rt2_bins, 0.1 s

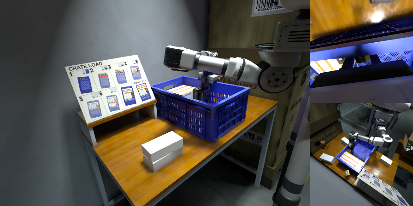R 599 -254 954, 12 -2 -99, -97 20 -13, 40. Base. Camera 173 710 1327, 62 -68 -39, -76 -64 -9

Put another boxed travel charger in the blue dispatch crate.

0 128 128 128 128 128 128 129 128 128 128
